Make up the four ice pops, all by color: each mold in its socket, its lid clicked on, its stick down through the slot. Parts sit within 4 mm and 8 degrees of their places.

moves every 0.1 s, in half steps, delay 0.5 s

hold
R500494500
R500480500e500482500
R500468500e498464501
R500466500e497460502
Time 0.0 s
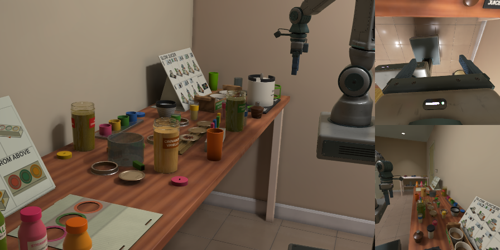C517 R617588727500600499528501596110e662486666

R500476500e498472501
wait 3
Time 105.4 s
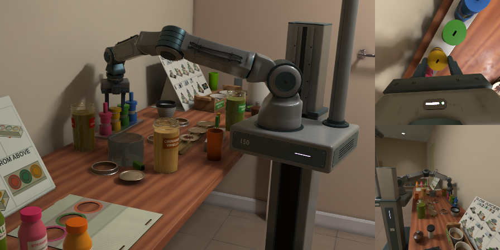C517 R430628705495598518596500526051e490550631

hold
hold
hold
R500514500
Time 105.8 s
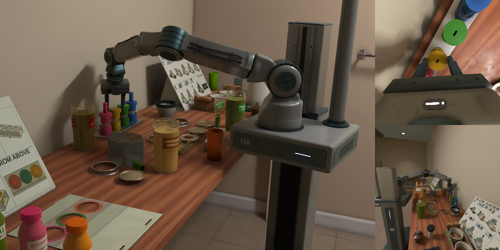C517 R430629705495598518596500526051e490550631

R500520500
R502524499
R502526499
R502526499
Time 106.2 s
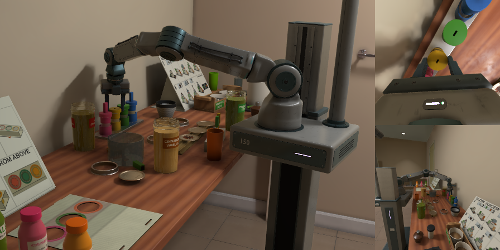C517 R430629705495598518596500526051e490550631

R502524499
R502502499
R502480499
R502476499
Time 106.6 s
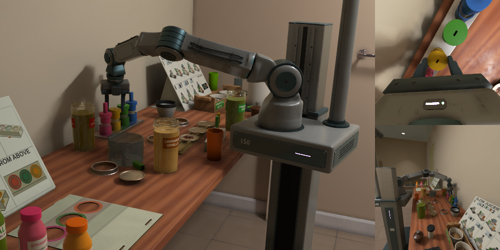C517 R430629705495598518596500526051e489550631

R502482499
hold
hold
hold
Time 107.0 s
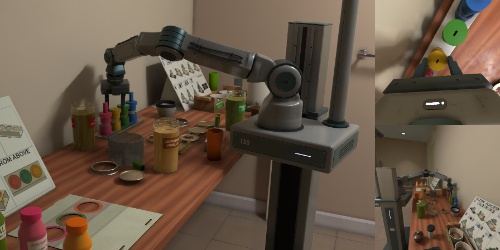C517 R430629705495598518596500526051e490550631

hold
hold
hold
hold
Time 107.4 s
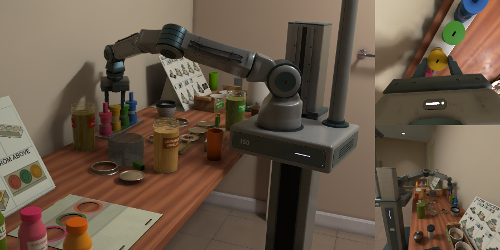C517 R430626705495598518596500526051e490548631

hold
hold
R500510500
R500520500
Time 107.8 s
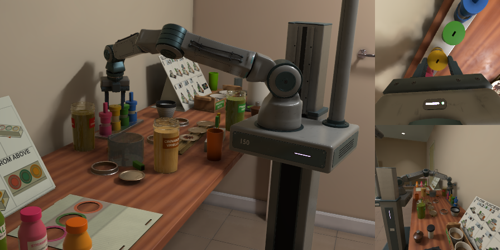C517 R430626705495598518596500526051e490548631

R500520500
R502510499500498500510
R502504499498498501509
hold
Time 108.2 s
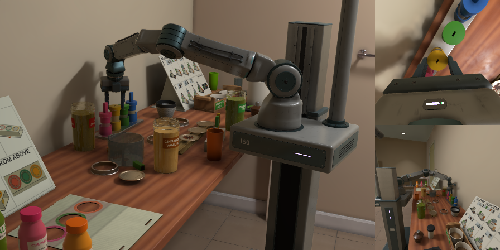C517 R430626705495598518596500526051e490548631

hold
hold
hold
R510476497500502500500
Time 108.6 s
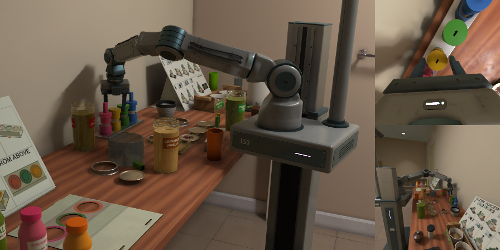C517 R430629705495598518596500527060e490550631

R526456494499504498476
R557458485497508499500e512452461
R585476478497512499500
R598486473495514498500
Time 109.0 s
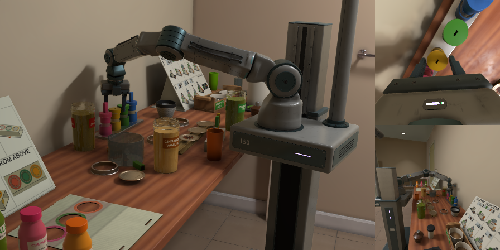C517 R430629705495598517596500527060e490550631

R601488474495514498500
R602492476495514498500
R603494473495514498500e526450467
R604494475495516498500
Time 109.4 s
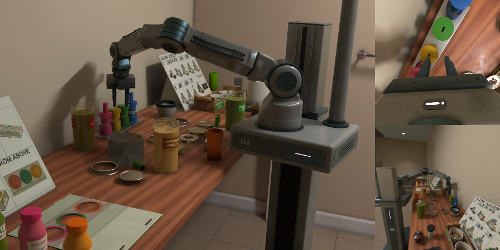C517 R438622703496599516597500523036e491543627

R602496476495516498500
R602496476495514498500
R601496474495514498500
R601496474495514498500e530462485
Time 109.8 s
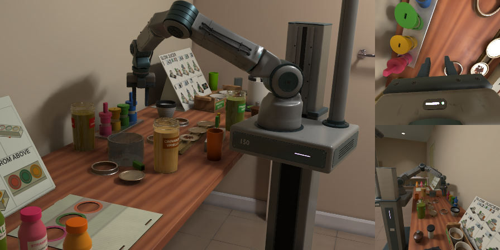C517 R457620698497599513599501514036e497530618

R601496474495514498500
R601496474496514500500
R604496475496514500500
R602498476495514498500e534466501
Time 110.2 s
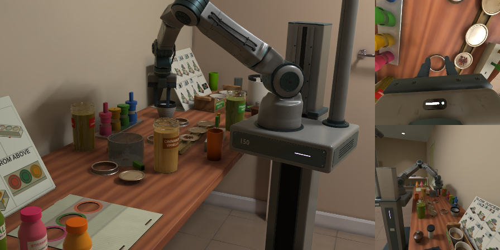C517 R482619692499600509600501502036e503519613

R599500475495514498500e531470504
R599502475496514500500e532470511
R596504477496512500500
R577512479496510500500
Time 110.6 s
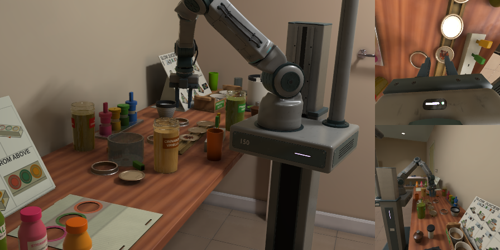C517 R503619686500600505600501491036e511510611

R554516487497508499500
R528510493
R508502498
hold
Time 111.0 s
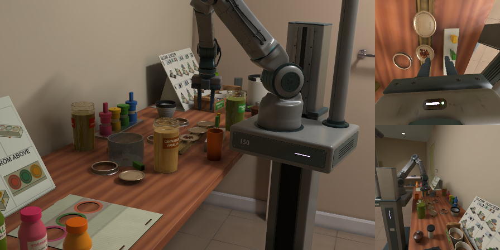C517 R525619680500600502598501481036e519503613

hold
hold
R498528496
R495554494
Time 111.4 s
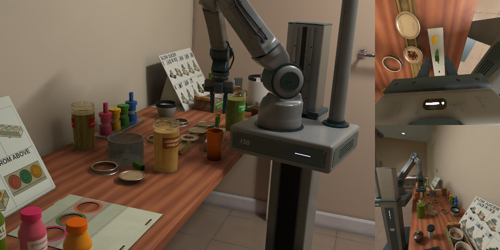C517 R534621677500600500597500477036e523499617

R496556496
R499542498
R502522499
R500508500
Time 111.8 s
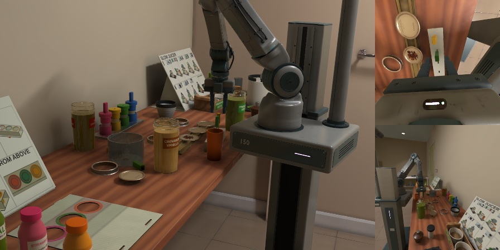C517 R534621678500600500597500477036e522499617

hold
hold
R500498500500500500464
hold
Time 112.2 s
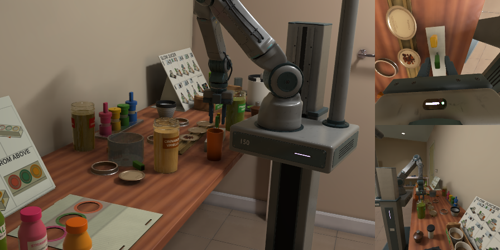C517 R534632677500600500597500477036e517504624

hold
hold
R500496500
R500480500
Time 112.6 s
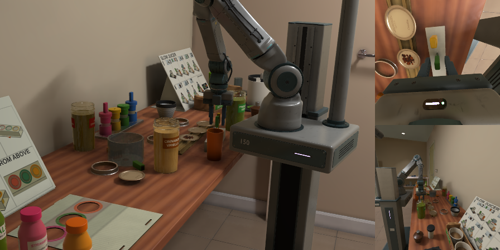C517 R534632677500600500597500477036e517505625

R500460500e519482470
R500444500e526476458
R495438503e530476456
R468444516500502500500e512492461
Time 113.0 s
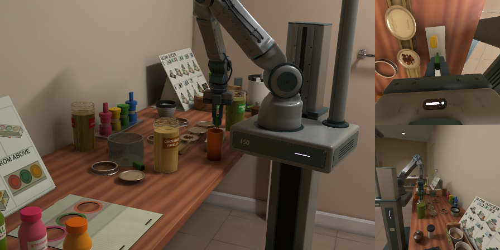C517 R534632677500600500597500477011e517504625

R435456530
R414470538499504498500
R408478544
R406482545501504502500
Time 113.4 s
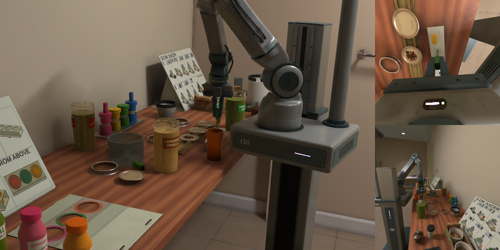C517 R534623677500600500597500477011e521501619

R405484543e461538511
R405484543501504502500
R403486544
R404486546500502500500
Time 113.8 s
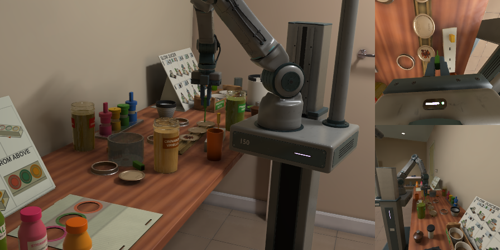C517 R520614683501600500597499475011e519502613

R406486545498504501500
R405486543499504503500e469544536
R406486545501504502500e470548538
R405486543e472548543
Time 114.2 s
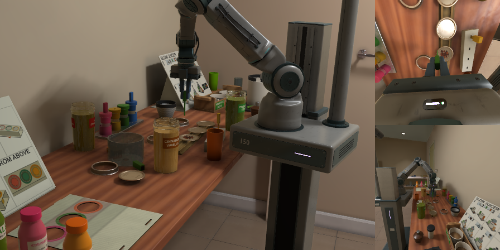C517 R499611693500600500596500472011e511510615

R406486545501502502500e475548553
R404488546501504502500
R404490546
R406492545501504502500
